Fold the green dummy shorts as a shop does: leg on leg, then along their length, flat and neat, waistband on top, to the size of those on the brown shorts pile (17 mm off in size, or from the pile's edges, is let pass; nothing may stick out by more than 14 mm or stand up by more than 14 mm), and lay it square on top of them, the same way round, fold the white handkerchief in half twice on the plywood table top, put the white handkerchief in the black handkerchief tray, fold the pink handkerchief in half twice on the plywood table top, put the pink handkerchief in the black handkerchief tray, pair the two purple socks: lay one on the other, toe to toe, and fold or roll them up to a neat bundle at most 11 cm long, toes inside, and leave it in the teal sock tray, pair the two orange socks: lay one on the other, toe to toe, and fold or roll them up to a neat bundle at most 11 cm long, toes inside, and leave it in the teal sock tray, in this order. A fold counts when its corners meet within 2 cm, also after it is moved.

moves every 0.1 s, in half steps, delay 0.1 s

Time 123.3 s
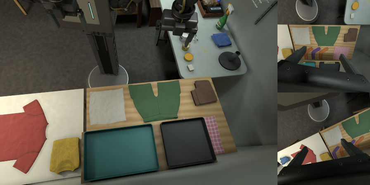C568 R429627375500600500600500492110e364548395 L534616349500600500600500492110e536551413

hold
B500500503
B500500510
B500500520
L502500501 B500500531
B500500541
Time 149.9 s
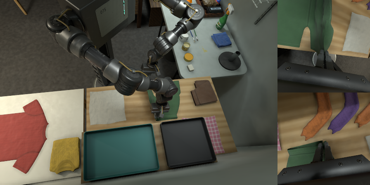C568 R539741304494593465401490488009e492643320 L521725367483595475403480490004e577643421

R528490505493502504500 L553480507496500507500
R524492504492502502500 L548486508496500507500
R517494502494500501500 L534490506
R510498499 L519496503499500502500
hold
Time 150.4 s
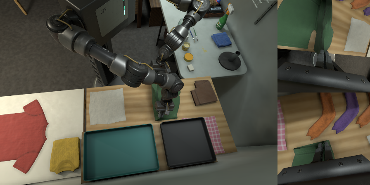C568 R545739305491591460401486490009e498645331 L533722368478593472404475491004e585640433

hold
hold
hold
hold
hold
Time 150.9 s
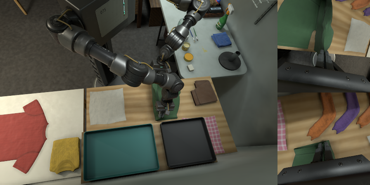C568 R545739305492591460401486490009e499645332 L533722368478593471404475491004e585640434

hold
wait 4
R498500499 L498498499
R495500497 L497498497500502500500 B500500502
R493498496500502500500 L497500497 B500500505
R492498494 L497500497 B500500509
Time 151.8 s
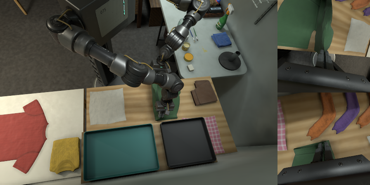C568 R545739305492591460402486489009e498645331 L533721368478593472404475491004e585640434

R492500494500502500500 L495500495498502500500 B500500512
R487500491500502500500 L492498492498504500500 B500500515
R482500486500504500500 L489500488500504502500 B500500517
R476498479500506500500 L487500483500506502500 B500500519
R469500477500508500500 L484500479500506500500 B500500520
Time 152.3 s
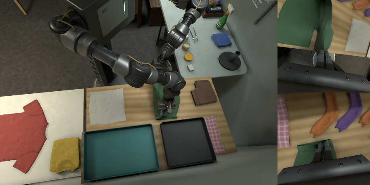C568 R548739307493591459402486487009e502644330 L535722371479593471404474488004e584640438

R466500474500508500500 L482498478500508500500 B500500521
R461500471500508500500 L481498474500508500500 B500500522
R461500469500508500500 L481498474500508500500 B500500523
R461500469500508500500 L478500473500508500500 B500500522
R460500467500508500500e480488462 L478500473500508500500 B500500522
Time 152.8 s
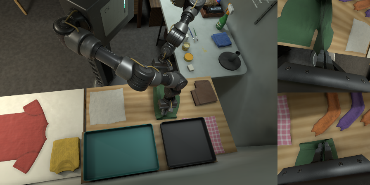C568 R550739309493591459402487486009e505643326 L536721372479593471404474487004e580640443

R458500465500510500500 L478500473500510500500 B500500521
R459500467500510500500 L481498474498510500500 B500500520
R461498469500508500500 L481498474498508500500 B500500518
R463498470500508500500 L481500474500508500500 B500500516
R466500474500508500500 L481500476500508500500 B500500513
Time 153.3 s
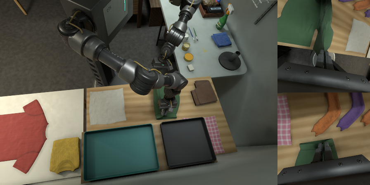C568 R550739308494591459402487486009e508641320 L536721372479593470404474487004e576640445

R469502475500508500500 L484500479500506500500 B500500510
R474500480500506502500 L487498483500506500500 B500500507
R480500485 L488500487 B500500505
R482500486500504500500 L491500488500504500500
R482500488 L489500490 B501500500
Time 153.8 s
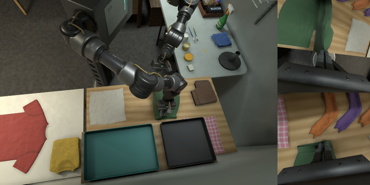C568 R547739306492591460402486488009e508640316 L534722370479593471404475489004e573640444

R483498492 L488498495500502500500 B502500499
R485500498500502500500 L489498499500502500500 B504500499
R488500503 L490500502 B505500500
R489500505 L489500507 B506500500
R486500508 L486500508 B507500500
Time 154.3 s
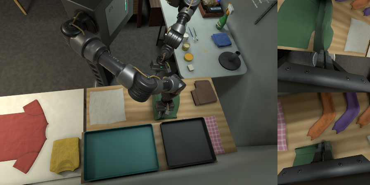C568 R545739305492591460401487490009e507640312 L533721368478593471404475491004e573640441

R482500509 L484500508 B509500500
R480500509 L480500509 B510500500
R480500509 L480500509 B511500500
R478500510 L478500512 B512500500
R476500512 L474500513 B513500500
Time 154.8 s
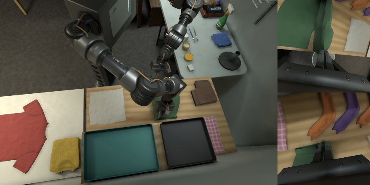C568 R545739305492591460401487490009e510639308 L533721368478593471404475491004e578641439

R474500513 L472500513 B513500500
R472500513 L471498514 B514500500
R469500514 L469498514e499494496 B515500500
R469500514 L469500514e496498493 B516500500
R469500514 L469500516e497504495 B516500500
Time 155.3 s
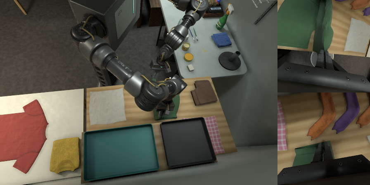C568 R545739305492591460401487490009e515639302 L533721368478593471404475491004e584642435

R469500514 L469500516e497506495 B516500500
R467500517 L467498517e496502493 B517500500
R467500517 L467500517 B517500500
R467500517 L467500517 B517500500
R467500515e500496500 L467500515 B517500500
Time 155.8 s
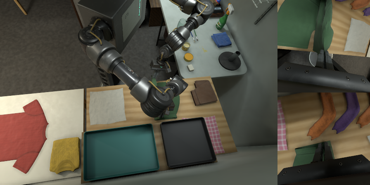C568 R545739305492591460401487490009e521640296 L533722368478593471404475491004e591642429

R467500515e500496500 L467498515 B517500500
R467500517e498504499 L467500517 B516500500
R467500515e498504499 L467500517 B516500500
R469500514e498504499 L467500517 B516500500
R471500514 L469500514 B515500500
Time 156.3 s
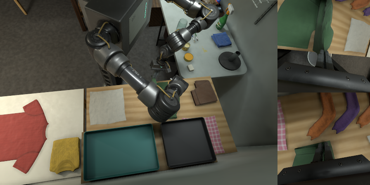C568 R545739305492591460401487490009e528640291 L533721368478593471404475491004e597643422

R472500513 L472500513 B514500500
R472498513 L474500513 B513500500
R474498513 L476500512 B512500500
R476500512 L476498512 B512500500
R480500511 L478498512 B511500500
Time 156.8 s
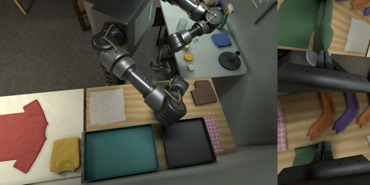C568 R544739305492591460401487490009e534641288 L533722368478593471404475491004e601644416

R484500508e506498507 L482500509 B509500500
R484500508e508494508 L482500509 B508500500
R483498506e503500505 L484498508 B508500500
R487498505e500502502 L489498507 B506500500
R491500504e503498503 L491500504 B504500500
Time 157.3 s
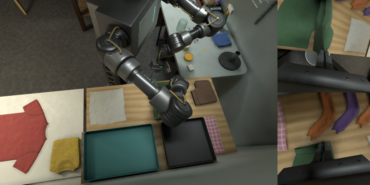C568 R544739305492591460401487490009e540641286 L533721368478593471404475491004e603644410

Re503498503 B503500500
R495500503 L495498503
hold
R498500500 L498500500
hold
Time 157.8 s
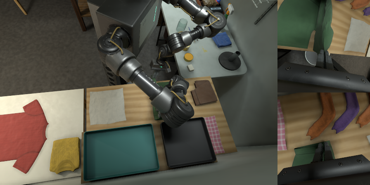C568 R544739305492591460401487490009e541641286 L533721369478593471404475491004e604644409

hold
hold
hold
hold
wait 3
R504500501 L511500501500500502500
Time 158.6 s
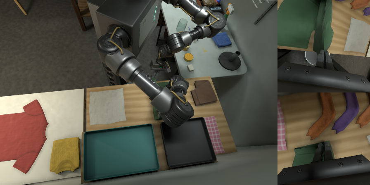C568 R544739305492591460401487490009e541641286 L532722368478593471404475491004e604644409

R511500501499500502500e513486511 L524500504499500504500
R519500503499500504500e520482520 L541500506500502508500
R524500506500500506500e523480525 L552502509499502511500
R526500506500502506500e520482522 L556504510499502511500
R526500506e521484526 L554506509499500511500
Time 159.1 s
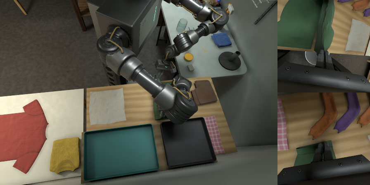C568 R548739305489591459402483490009e544638289 L541722369473592471405470492004e610646418

R524500504499502504500e518488522 L551506507501500510500
R523500502500500506500e519492526 L549506506501502510500
R526502504500502506500e516498523 L549510506501502512500
R526506504500502506500e513502519 L550516508500502515500
R524510504500502508500 L548522508500502515500
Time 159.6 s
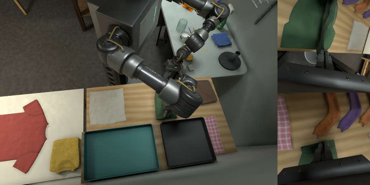C568 R554740306484590459403479492009e549635295 L554724371464589472408461493004e617649434

R524514504500500508500 L548526508500502515500
R524518504500500508500 L545532507500502515500
R521518503500502508500 L541534508500502515500
R517518504500502508500 L539536507501502512500
R517518504500502506500 L536536505501502512500
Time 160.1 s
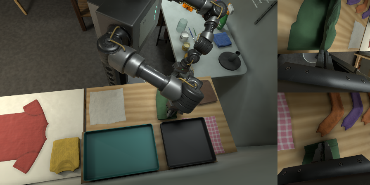C568 R560744307476588460405471493009e553639301 L565731373452584473414449495004e619654446

R517518502500502506500 L534538506503502514500
R515518502501502506500 L531540507503502514500
R513518503502500508500 L528542505503502512500
R513518503502500508500 L528544503501502512500
R511520503500502508500 L526548504501502512500
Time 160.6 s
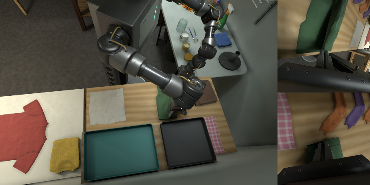C568 R564748308470587461406465494009e555643306 L574742374443579476420440495003e618659447

R511520501500502506500 L524548504503502512500
R507516502501502506500 L517540502502502510500
R504512499 L511532501502502508500
R502506500500500502500 L506516500
L502506501
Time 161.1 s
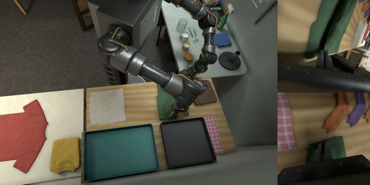C568 R566752308465586462408461495009e557648311 L578752374436573478426433495003e615665443

hold
hold
hold
hold
R500500498500500500507 L500500500500500500510
L500500500500500500509
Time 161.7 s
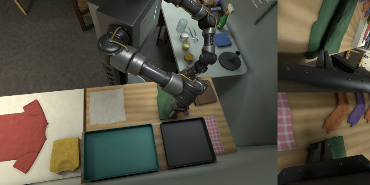C568 R566753308465586462408460495009e557649312 L578752375436574478425434495003e615665442

R502500500
hold
L500500500
hold
hold
hold
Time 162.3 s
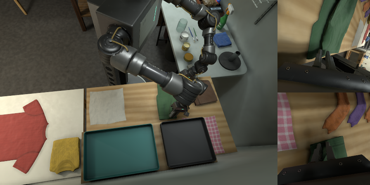C568 R567753308465586462408460495016e557649312 L578752375436574478425433495012e614665442

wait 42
R500500500500500500515 L500500500500500500513
L502500501
R504500501 L506500500
R511502503 L513500503
R517502504 L519502503
R524504504 L526502504
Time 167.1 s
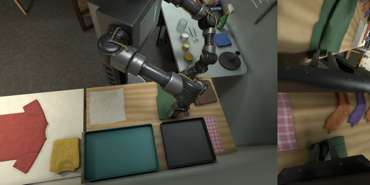C568 R568753308465586462408460495031e557649313 L580752375436574478426433495025e615665442

R528504505 L532502504
R531504507 L536502505
R533500506 L541502506
R537500507 L543502506
R537496509 L543498506
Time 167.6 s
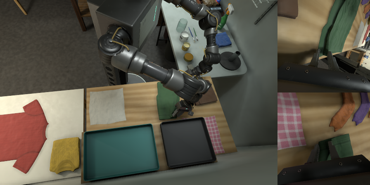C568 R575754310465586462408460495031e560651320 L588753376436573478426433495025e615663440

R536486513 L543488507
R533478514 L541480506
R521482511 L526484504
hold
L500498500
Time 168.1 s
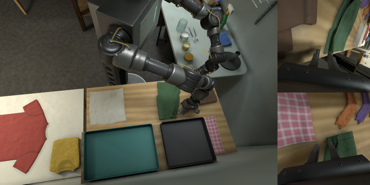C568 R583750312465586462408460495031e562652329 L598750377436573478426433495025e615660438

hold
L500500500500500500503
R496496499500500498500 L498496500501500498500
R491488498500500494503 L494488500504500491506
R487480497501498489500 L487478497503498481500
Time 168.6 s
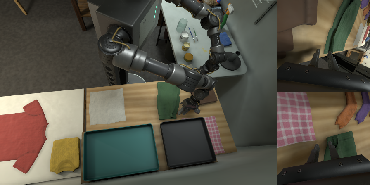C568 R583750312465586462408461495031e562652328 L598750377436574479425434495028e615659438

R481474497502498485505 L481474497503498472504
R475476498503496481500 L477474498504498468500
R473482499503496481500 L475480498506498466504
R470490497506498482500 L472490497508498467500
R470498495506498482503e475476442 L469498493508498467503
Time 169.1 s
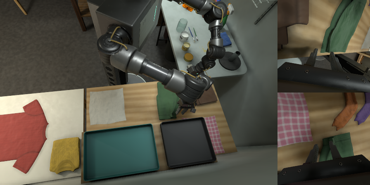C568 R578745312478590462404473492036e558642311 L593745377455587481412453492039e619653445

R467504494506498484500 L465504492508498467500
R464510495506498484500 L459508494508500467500
R466510496507498486500 L464508495507500471500
R472510497505498488500 L470510497507498478500
R483508496504498493500 L481508499505498486500
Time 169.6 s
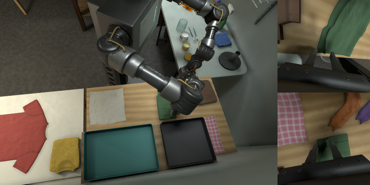C568 R570746311492594467401488489039e551639298 L585745375482597486403480489042e617651436

hold
L500502500
hold
hold
R500512498502500501500 L498514499500500500497
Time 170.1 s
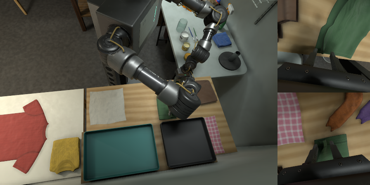C568 R568747310496595469401492488039e549639295 L582747375488599488402486487042e616652433

R501524496504500501497 L498528499500500500493
R500530494506500500500 L500538500
R503528495506500500500e486526487 L502536501
R501518498504500501500 L500522502
hold
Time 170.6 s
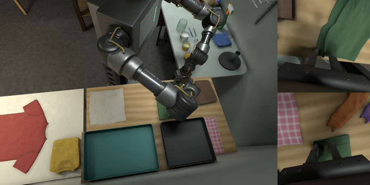C568 R568752309495596472401491488036e547643293 L582753375488599488402486487035e614656432

L500500500
R500498500500500500491 L500500500500500500491
hold
R500500500
hold
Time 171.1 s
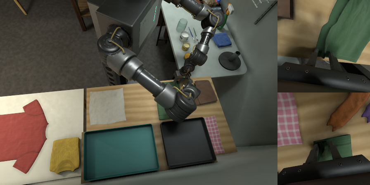C568 R568753309495596473401491488033e546644293 L582754375488599488402486487035e614657432

R498500500500500500491 L500498500500500500491
hold
R500500500500500500491 L500500500500500500492
hold
R500500500500500500495 L500500500500500500495
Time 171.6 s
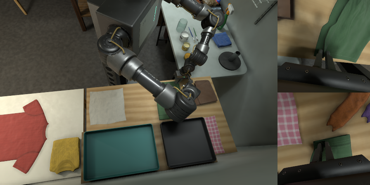C568 R568753309495596473401491488009e546644293 L582754375488599488402486487009e614657432

L500500500500500500495
hold
hold
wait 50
R502498500499502502500 L500498502498502507500
R504498501498502507500 L502498501497502513500
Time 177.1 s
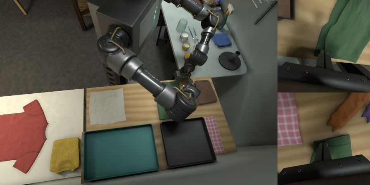C568 R568753309495596473401491488003e546644293 L582754375487598488402486488002e614657432

R509498502495502514500 L505498503497500521500
R513496501492502518500 L505498503495500528500
R512496499491502521500 L507496504494502533500
R513496501491502521500 L507496504494502534500
R511498501491502521500 L507498502496502534500
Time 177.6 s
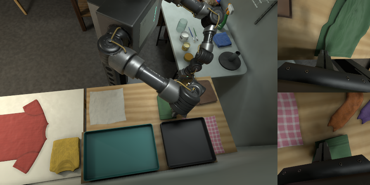C568 R570752309481593468403477490003e552645300 L584753376466593485407464490002e616659439

R511500501491504521500 L507500502496502532500
R508500500493504522500 L509500502494502533500
R510500499493502522500 L509500502494502533500
R510500499493502522500 L507500502494502533500
R509502502491502521500 L507500502496502532500
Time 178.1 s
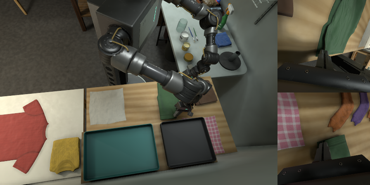C568 R573752309463586464409459495003e558650315 L586753376441579482421439493002e615662440

R506500500492502518500 L505500503497502528500
R504500501495502514500 L504500501497500519500
R504500501 L502500500499500511500
hold
hold
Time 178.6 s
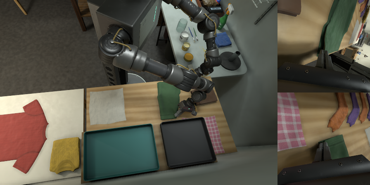C568 R575753310453579461415448498003e561659332 L587753377428566481433426495002e612665435

hold
hold
R500500500500500500510 L500498500500500500507
R500498500500500500507
hold
hold
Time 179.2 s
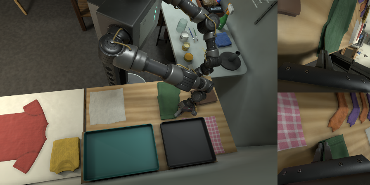C568 R575753310453579461415448498013e561659333 L587753376428566481433426495004e612665435

hold
hold
R500500500500500500509 L500498500500500500509
hold
R507498502500500498500 L509494502501500496500
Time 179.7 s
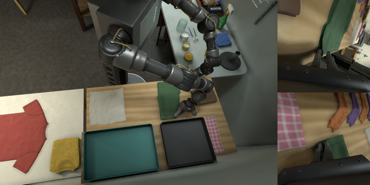C568 R575752309453579461415448498009e561659333 L587753376428566481433426495018e612665435

R518494506500500494500 L521492503501500487500
R527490508502498491500 L534486504502498483500
R529488507502498491500 L538484505503498481500
R520490507501498489504 L530478505503498479504
R510488506499498488500 L513476501500498475500
